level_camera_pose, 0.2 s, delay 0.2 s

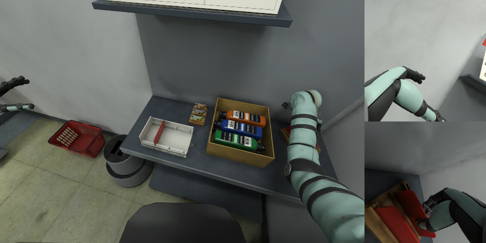R 565 538 348, 5 93 -36, 99 0 14, 11, tips 13 28 105, 18 52 105, 4 51 105. L -415 244 288, 81 2 58, 56 22 -80, 81, tips 13 10 103, 18 -89 104, 3 -89 105. Base. Head 1 48. Camera 1420, 0 79 62, 100 0 0
R641634337505593464599500514011t500500500i500500500m500500500 L396561322581502558556522420081t500500500i500500500m500500500 B500500500 E500500

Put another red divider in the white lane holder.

R641635337505593464599500514000t500507500i500492500m500492500
